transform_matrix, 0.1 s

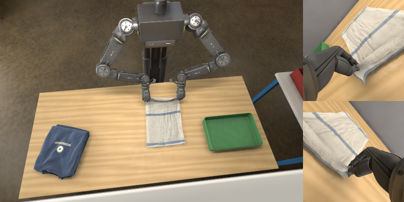R 343 -108 72, -8 -1 -100, 99 7 -8, 0, tips 12 30 105, 18 42 105, 4 42 106, -11 38 102, -23 40 92. L 354 133 73, -8 0 -100, -99 7 8, 0, tips 15 -31 104, 18 -43 106, 3 -40 106, -10 -38 102, -23 -40 92. Base. Camera 967 -158 1320, -44 6 -90, 10 99 1
right matrix: -0.066 0.994 -0.082 0.343 0.998 0.066 -0.009 -0.108 -0.004 -0.082 -0.997 0.072; gripper: 0.000; thumb: 0.012 0.030 0.105; index: 0.018 0.042 0.105; middle: 0.004 0.042 0.106; ring: -0.011 0.038 0.102; little: -0.023 0.040 0.092
left matrix: -0.066 -0.994 -0.084 0.354 -0.998 0.066 0.004 0.133 0.001 0.084 -0.996 0.073; gripper: 0.000; thumb: 0.015 -0.031 0.104; index: 0.018 -0.043 0.106; middle: 0.003 -0.040 0.106; ring: -0.010 -0.038 0.102; little: -0.023 -0.040 0.092
base: 0.000 0.000 0.000

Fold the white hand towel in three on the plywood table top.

right matrix: -0.059 0.993 -0.100 0.364 0.998 0.058 -0.008 -0.110 -0.002 -0.100 -0.995 0.083; thumb: 0.018 0.069 0.081; index: 0.015 0.021 0.094; middle: 0.004 0.030 0.099
left matrix: -0.065 -0.992 -0.105 0.374 -0.998 0.065 0.005 0.131 0.002 0.105 -0.994 0.084; thumb: 0.019 -0.068 0.082; index: 0.015 -0.019 0.093; middle: 0.005 -0.027 0.099; ring: -0.010 -0.039 0.102
